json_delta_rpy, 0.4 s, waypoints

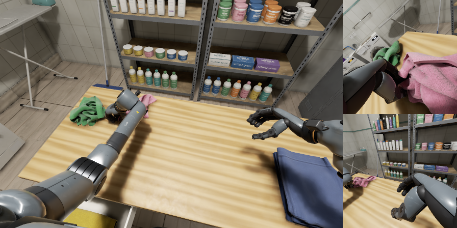R 473 -220 1053, 0 65 -76, 100 1 0, 45, tips 16 16 123, 26 77 125, 6 78 124, -15 78 121. L 622 361 817, 0 0 -100, -21 -98 0, 17, tips 17 -31 123, 25 -64 124, 6 -65 124, -14 -65 121. Base. Head 8 50. Camera 126 11 1497, 64 9 -77, 14 -99 0

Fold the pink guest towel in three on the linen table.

{"right": {"position": {"x": 0.2, "y": 0.0, "z": -0.1}, "rotation": {"roll": -0.4, "pitch": -0.1, "yaw": 0.0}, "grip": 0.46, "thumb": {"thumb_x": 0.1, "thumb_y": 0.6, "thumb_z": 0.0}, "index": {"index_x": -0.2, "index_y": -1.1, "index_z": 0.0}, "middle": {"middle_x": 0.0, "middle_y": 0.1, "middle_z": 0.0}, "ring": {"ring_x": 0.1, "ring_y": -0.1, "ring_z": 0.0}}, "left": {"position": {"x": 1.3, "y": -0.9, "z": -0.3}, "grip": 0.10, "thumb": {"thumb_x": -0.1, "thumb_y": -3.7, "thumb_z": -0.9}, "index": {"index_x": 0.0, "index_y": 2.0, "index_z": -0.3}, "middle": {"middle_x": 0.0, "middle_y": 2.0, "middle_z": -0.9}, "ring": {"ring_x": 0.5, "ring_y": 4.0, "ring_z": 0.0}}, "base": {"forward": -0.1, "left": 0.0, "turn_left": 0.0}}
